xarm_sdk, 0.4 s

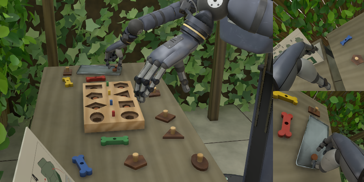R 397 -530 27, 0 0 -100, 77 -64 0, 17, tips 15 24 125, 16 69 125, 6 43 74, -10 40 66, -22 39 59. L 581 309 271, 0 0 -100, -100 9 0, 96, tips 15 12 123, 21 -106 124, 4 -106 125, -13 -107 122, -28 -104 102. Base. Camera 933 959 594, -37 -84 -40, -92 40 1
right.set_servo_cartesian([397.2, -529.9, 27.4, -179.8, -0.1, 50.1])
right.set_gripper_position(152)
right.move_thumb(15.3, 24.1, 124.6)
right.move_index(15.6, 69.2, 125.5)
right.move_middle(6.1, 43.2, 74.2)
right.move_ring(-10.1, 40.2, 65.9)
right.move_little(-21.6, 39.2, 59.2)
left.set_servo_cartesian([580.6, 309.4, 271.3, 179.9, 0.0, -95.1])
left.set_gripper_position(850)
left.move_thumb(15.1, 12.0, 123.1)
left.move_index(21.1, -105.7, 124.2)
left.move_middle(4.0, -106.2, 125.3)
left.move_ring(-12.5, -106.9, 121.6)
left.move_little(-28.1, -104.4, 102.2)
base.move(0.0, 0.0, 0.0)

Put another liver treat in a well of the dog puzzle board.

right.set_servo_cartesian([396.8, -528.9, 19.7, -179.8, -0.1, 50.1])
right.set_gripper_position(68)
right.move_thumb(15.4, 31.6, 124.6)
right.move_index(15.7, 62.8, 125.5)
right.move_middle(6.0, 43.3, 74.4)
right.move_ring(-10.2, 40.2, 65.7)
right.move_little(-21.4, 39.0, 59.3)
left.set_servo_cartesian([580.4, 309.5, 271.5, 179.9, 0.0, -95.1])
base.move(-0.1, 0.0, 0.0)
